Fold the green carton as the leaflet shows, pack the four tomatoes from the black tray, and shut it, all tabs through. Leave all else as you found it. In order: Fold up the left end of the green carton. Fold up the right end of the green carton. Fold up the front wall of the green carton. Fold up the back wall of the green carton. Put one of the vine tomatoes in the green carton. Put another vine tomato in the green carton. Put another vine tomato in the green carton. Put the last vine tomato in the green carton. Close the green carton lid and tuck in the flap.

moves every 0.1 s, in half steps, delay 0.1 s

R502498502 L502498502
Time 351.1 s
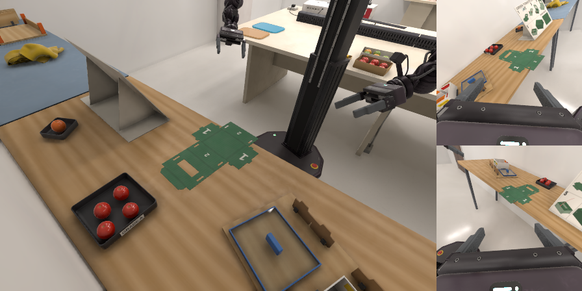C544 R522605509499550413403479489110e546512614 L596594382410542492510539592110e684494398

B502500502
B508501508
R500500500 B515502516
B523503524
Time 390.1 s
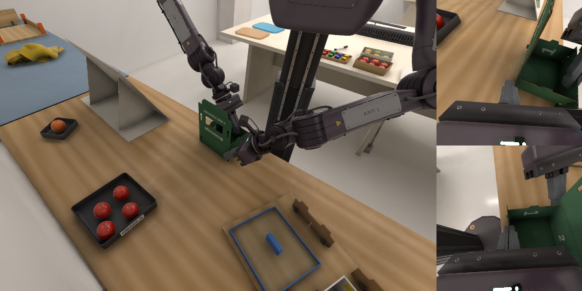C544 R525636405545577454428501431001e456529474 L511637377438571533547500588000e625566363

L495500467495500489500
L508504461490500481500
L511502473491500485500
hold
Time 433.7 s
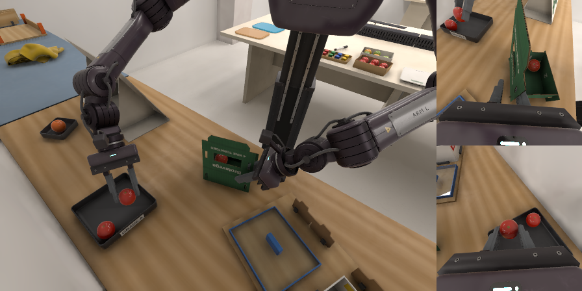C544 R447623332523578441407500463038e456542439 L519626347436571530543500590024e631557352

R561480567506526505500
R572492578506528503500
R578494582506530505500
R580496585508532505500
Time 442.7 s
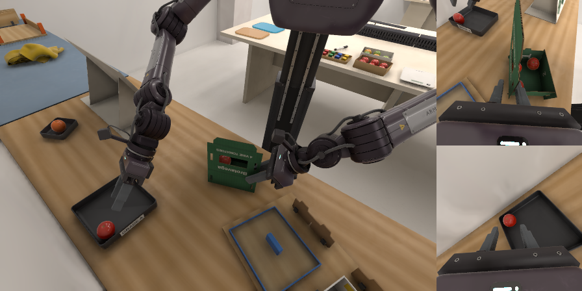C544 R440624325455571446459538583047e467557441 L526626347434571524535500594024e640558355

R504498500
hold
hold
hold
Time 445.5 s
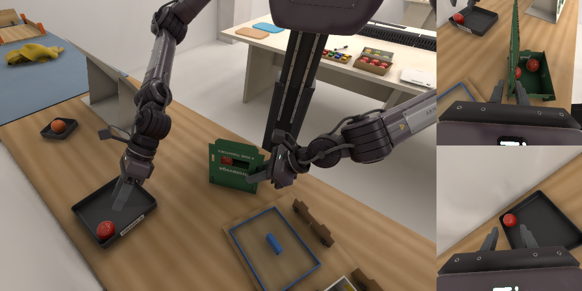C544 R440624325455571446459538583047e467557441 L526626347434571524535500594024e640558355

hold
hold
hold
hold
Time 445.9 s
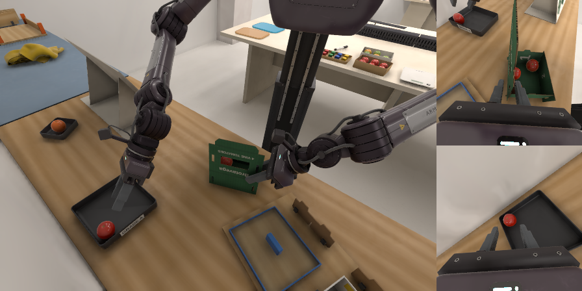C544 R440624325455571446459538583047e467557441 L526626347434571524535500594024e640558355

hold
hold
hold
hold
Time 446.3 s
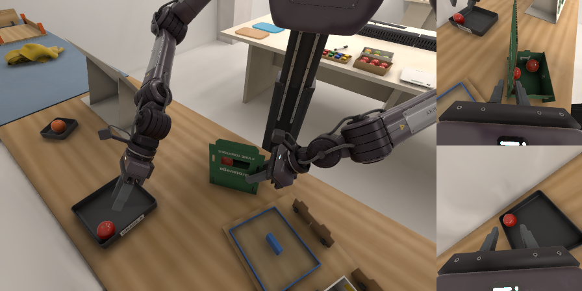C544 R440624325455571446459538583047e467557441 L526626347434571524535500594024e640558355

hold
hold
hold
hold
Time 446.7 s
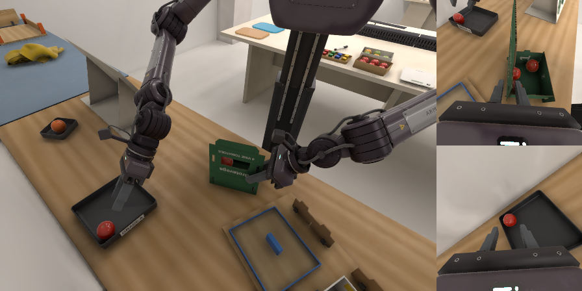C544 R440624325455571446459538583047e467557441 L526626347434571524535500594024e640558355

hold
hold
hold
hold
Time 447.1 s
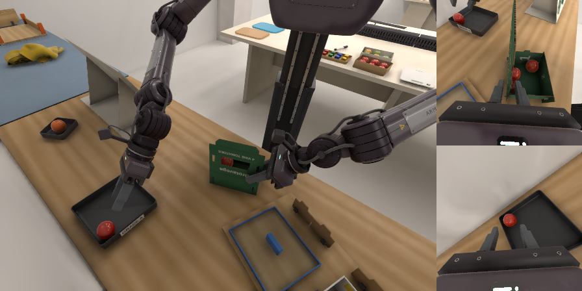C544 R440624325455571446459538583047e467557441 L526626347434571524535500594024e640558355

hold
hold
hold
hold
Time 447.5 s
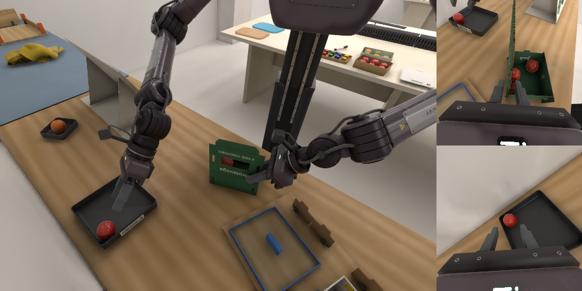C544 R440624325455571446459538583047e467557441 L526626347434571524535500594024e640558355

hold
hold
hold
hold
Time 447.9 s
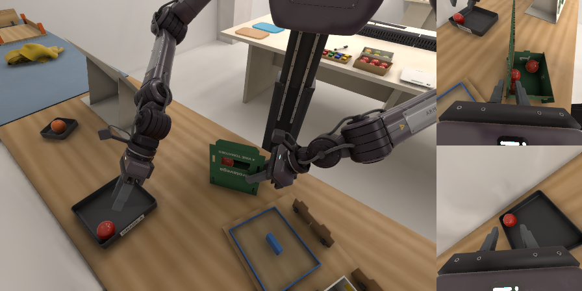C544 R440624325455571446459538583047e467557441 L526626347434571524535500594024e640558355

hold
hold
hold
hold
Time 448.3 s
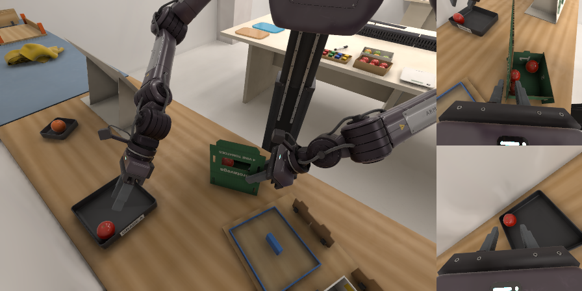C544 R440624325455571446459538583047e467557441 L526626347434571524535500594024e640558355

hold
hold
hold
hold
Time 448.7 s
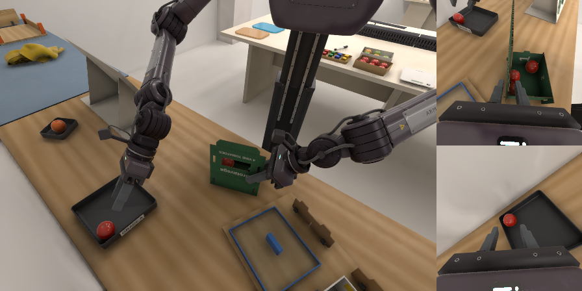C544 R440624325455571446459538583047e467557441 L526626347434571524535500594024e640558355

hold
hold
hold
hold
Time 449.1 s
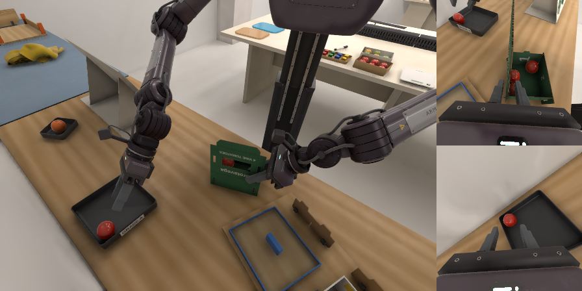C544 R440624325455571446459538583047e467557441 L526626347434571524535500594024e640558355

R491514489500500502504 L517498492500498502500e510504505
R480532476 L530498483500496502500
R481534472500500500500 L524500486500496500500
R483532474
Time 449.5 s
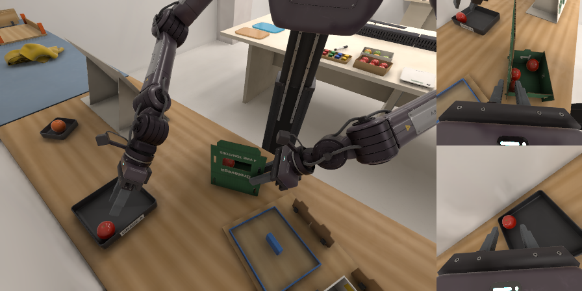C544 R437629321455571446459537583047e469558434 L529626344433571523533500594024e643558356

R482530478 L502498502
R482526480
R486522482
R490518485
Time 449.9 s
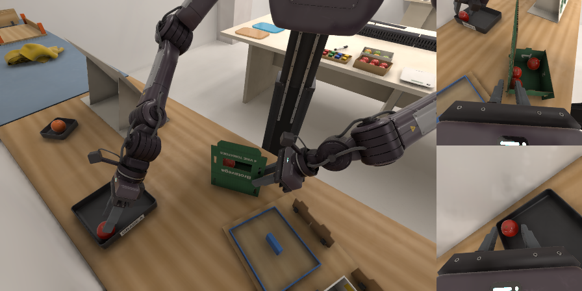C544 R432636316455571446459537583051e473559426 L529626344433571523532500595024e644558356

R495510493
hold
hold
hold
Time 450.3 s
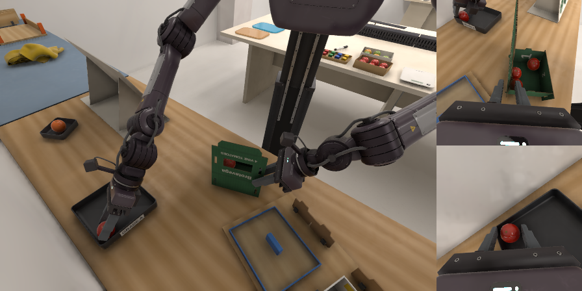C544 R431639314455571446459537583051e474559423 L530626344433571523532500595024e644558356

hold
hold
R502498500
hold
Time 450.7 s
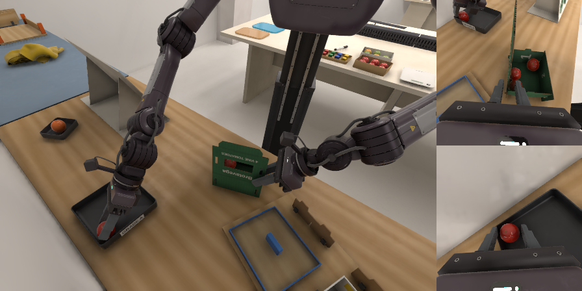C544 R431639314455571446459537583051e474559423 L530626344433571523532500595024e644558356

hold
hold
hold
hold
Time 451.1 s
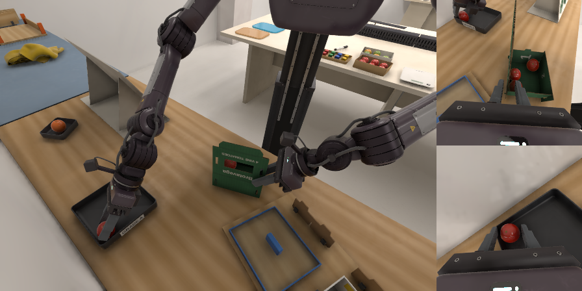C544 R431639314455571446459537583051e474559423 L530626344433571523532500595024e644558356

hold
R502496502500500500497
hold
hold
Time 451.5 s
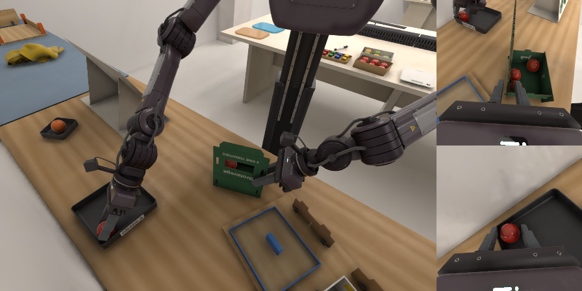C544 R431639314455571446459537583051e474559423 L530626344433571523532500595024e644558356

hold
hold
R504498502500500500497
hold
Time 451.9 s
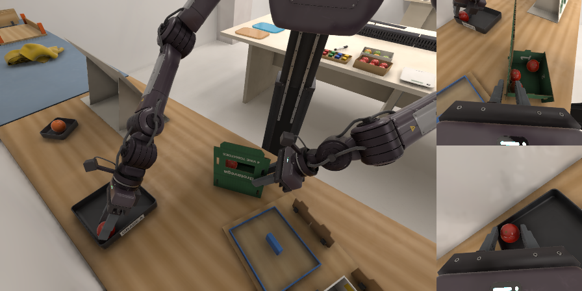C544 R431639314455571446459537583048e474559423 L530626344433571523532500595024e644558356

R502498502500500500497
hold
R502496502500500502497
hold
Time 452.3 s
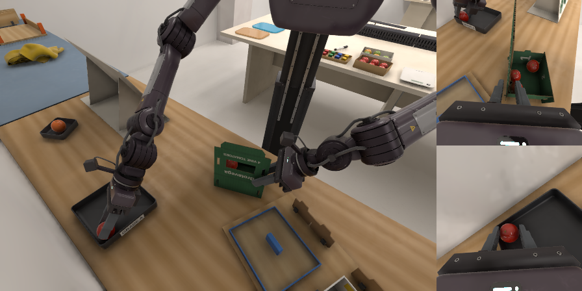C544 R431639314455571446459537583040e474559423 L530626344433571523532500595024e644558356

hold
hold
hold
hold
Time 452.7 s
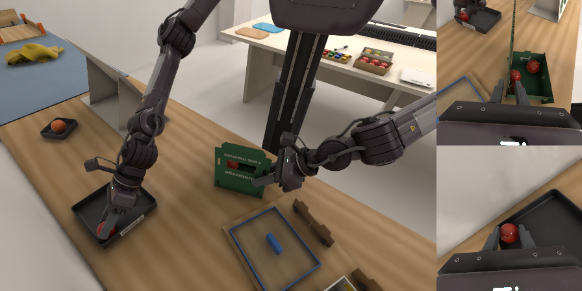C544 R431639314454571446459537583040e474559423 L530626344433571523532500595024e644558356

hold
hold
hold
hold
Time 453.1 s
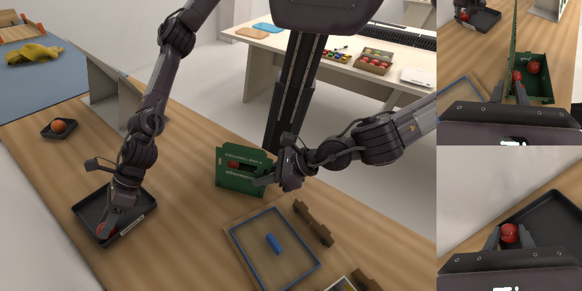C544 R431639314454571446459537583040e474559423 L530626344433571523532500595024e644558356

hold
hold
hold
hold
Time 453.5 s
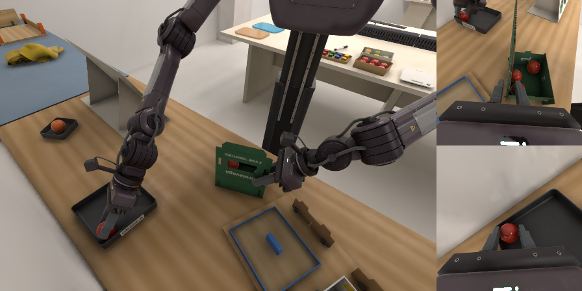C544 R431639314454571446459537583040e474559423 L530626344433571523532500595024e644558356

hold
hold
hold
hold
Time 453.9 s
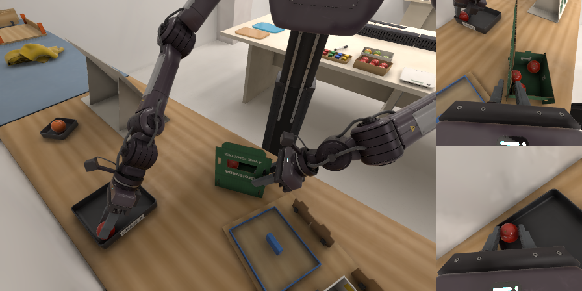C544 R431639314454571446459537583040e474559423 L530626344433571523532500595024e644558356

hold
hold
hold
hold
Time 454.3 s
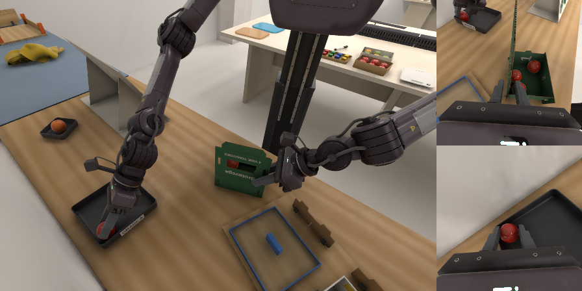C544 R431639314454571446459537583040e474559423 L530626344433571523532500595024e644558356

hold
hold
hold
hold
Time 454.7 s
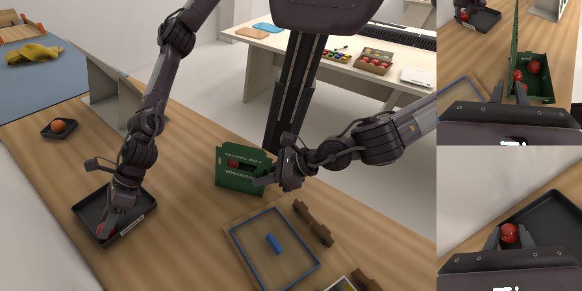C544 R431639314454571446459537583040e474559423 L530626344433571523532500595024e644558356

hold
hold
hold
hold
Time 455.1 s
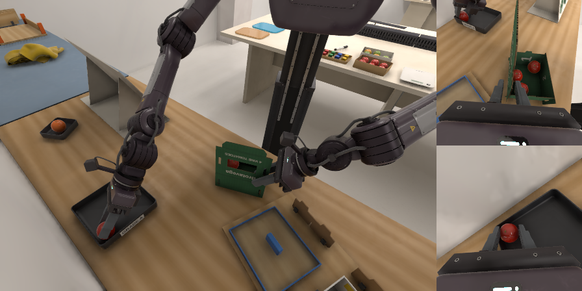C544 R431639314454571446459537583040e474559423 L530626344433571523532500595024e644558356

hold
hold
hold
hold
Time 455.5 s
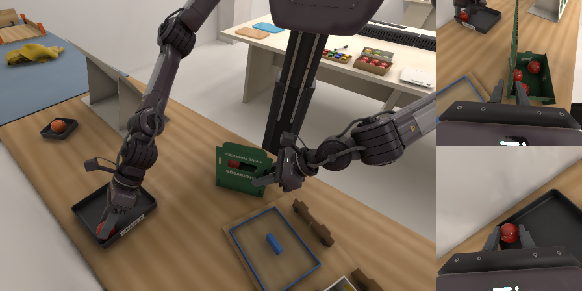C544 R431639314454571446459537583040e474559423 L530626344433571523532500595024e644558356

hold
hold
hold
hold
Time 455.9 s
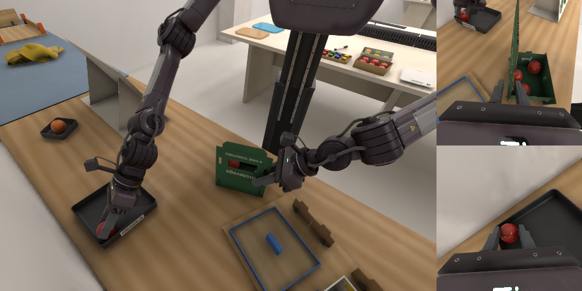C544 R431639314454571446459537583040e474559423 L530626344433571523532500595024e644558356

hold
hold
hold
hold
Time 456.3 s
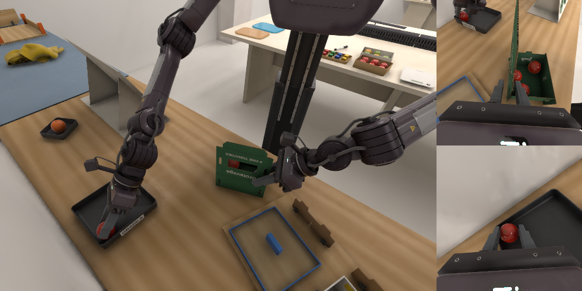C544 R431639314454571446459537583040e474559423 L530626344433571523532500595024e644558356

hold
hold
hold
hold
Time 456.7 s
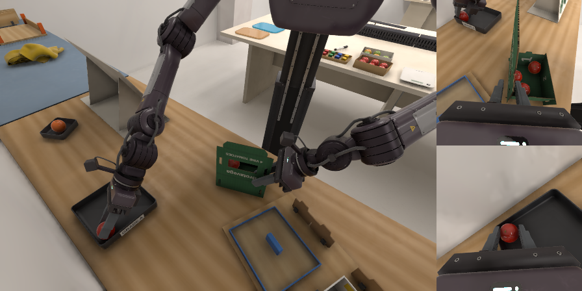C544 R431639314454571446459537583040e474559423 L530626344433571523532500595024e644558356

hold
hold
hold
hold
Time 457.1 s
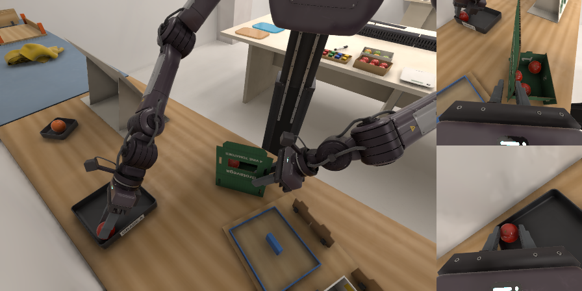C544 R431639314454571446459537583040e474559423 L530626344433571523532500595024e644558356

hold
hold
hold
hold
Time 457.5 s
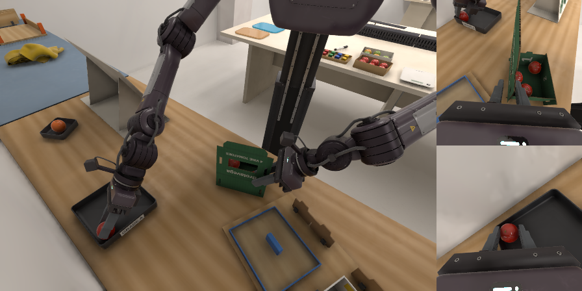C544 R431639314454571446459537583040e474559423 L530626344433571523532500595024e644558356

hold
hold
hold
hold
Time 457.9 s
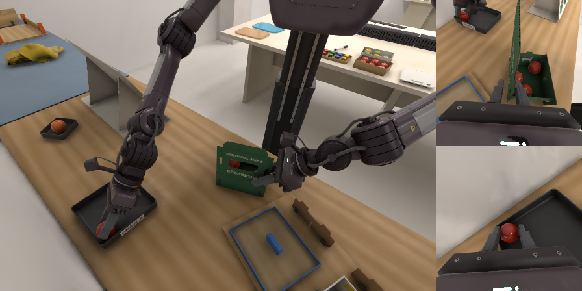C544 R431639314454571446459537583040e474559423 L530626344433571523532500595024e644558356

hold
hold
hold
hold
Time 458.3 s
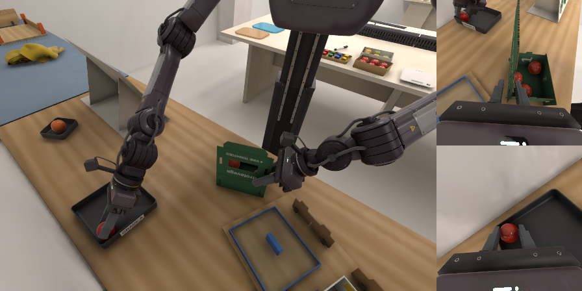C544 R431639314454571446459537583040e474559423 L530626344433571523532500595024e644558356

hold
hold
hold
hold
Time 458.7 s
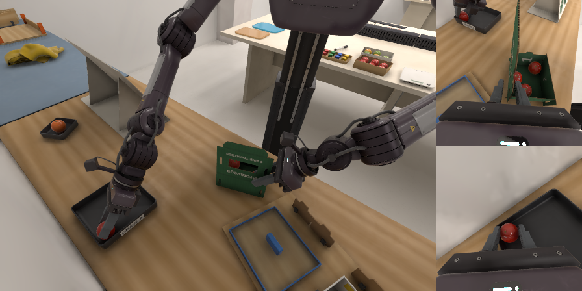C544 R431639314454571446459537583040e474559423 L530626344433571523532500595024e644558356

hold
hold
hold
hold
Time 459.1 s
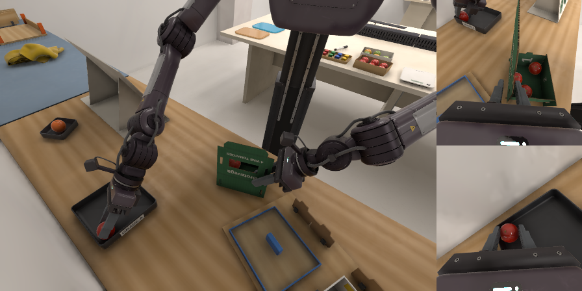C544 R431639314454571446459537583040e474559423 L530626344433571523532500595024e644558356

hold
hold
hold
hold
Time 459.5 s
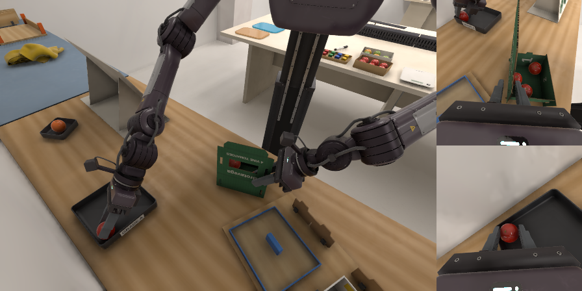C544 R431639314454571446459537583040e474559423 L530626344433571523532500595024e644558356

hold
hold
hold
hold
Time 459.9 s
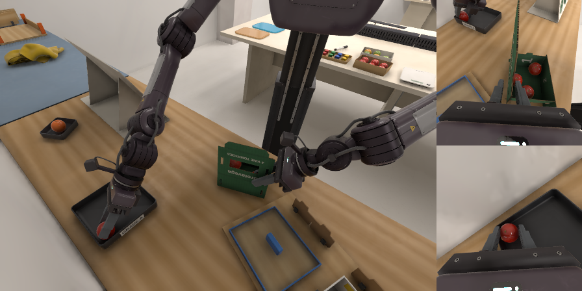C544 R431639314454571446459537583040e474559423 L530626344433571523532500595024e644558356

hold
hold
hold
hold
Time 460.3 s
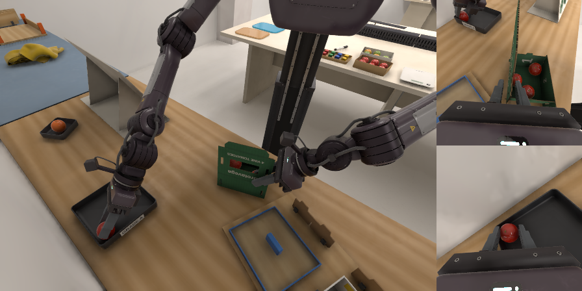C544 R431639314454571446459537583040e474559423 L530626344433571523532500595024e644558356

hold
hold
hold
hold
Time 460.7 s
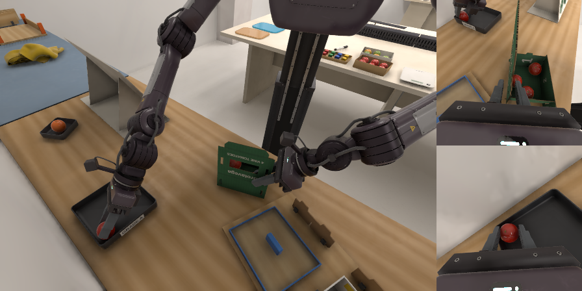C544 R431639314454571446459537583040e474559423 L530626344433571523532500595024e644558356

hold
hold
hold
hold
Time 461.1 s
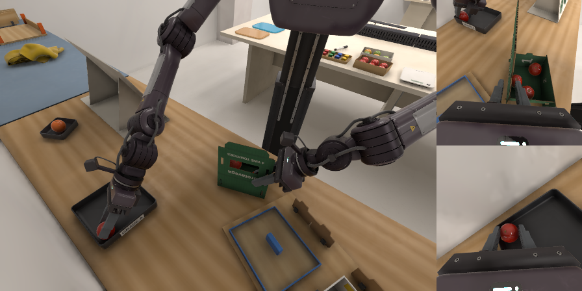C544 R431639314454571446459537583040e474559423 L530626344433571523532500595024e644558356

hold
R502484500
R502468500
R502448502
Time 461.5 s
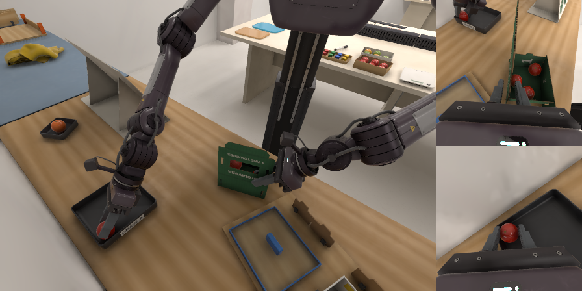C544 R431637314454571446459537583040e473559425 L530626344433571523532500595024e644558356

R504432504
R515424514502494500500
R532430525506484503500
R554456544509472509500e476486558
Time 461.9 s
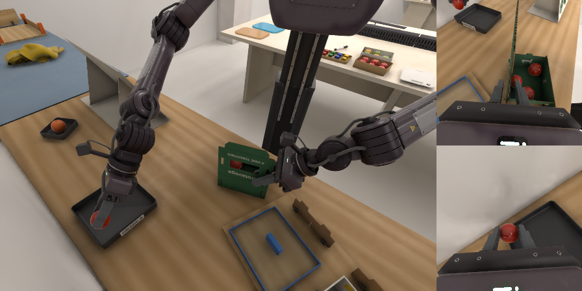C544 R433622316456571445456536582040e467555433 L529626344433571523532500595024e644558356

R574482562511462511500
R583498571513456511500
R585498569515456512500
R587500569515456512500
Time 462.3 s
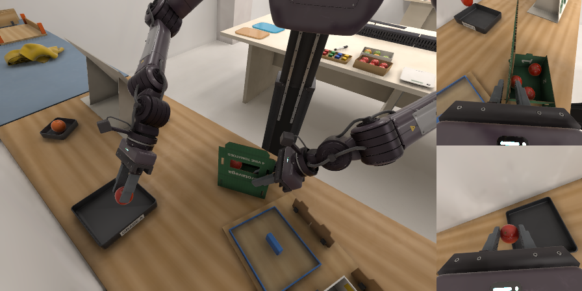C544 R449618329467573441431524568040e460549449 L530626344433571523532500595024e643558356

R585498571515456512500
R585498573515454514500
R587500573513454513500
R585500573513456511500
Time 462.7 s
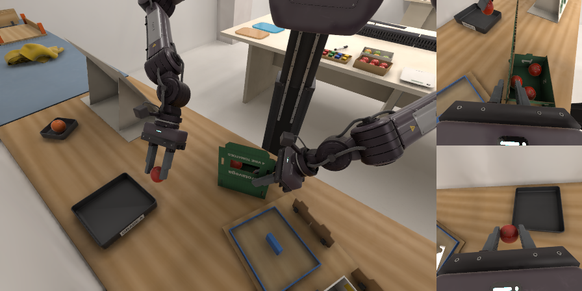C544 R467618345480577440410510543040e456539458 L530626344433571523532500595024e643558356

R585498571515456512500 L504500500
R585498571515456512500 L515500495500502500500
R586498567515456512500 L527500491
R587500551515456512500 L531498489500502500500
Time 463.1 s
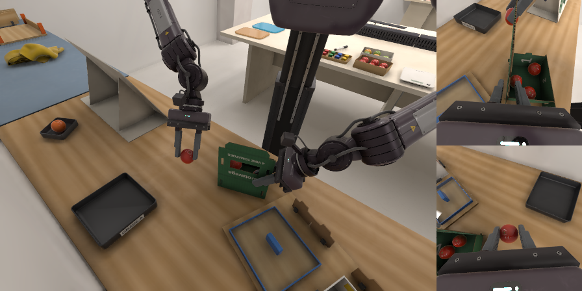C544 R486618360492582444401498511040e454532463 L531626343433571523533500594024e645557355

R591502534515456512500 L529498493
R595504512513456511500 L517498496
R595508494513456511500
R589508479513460511500
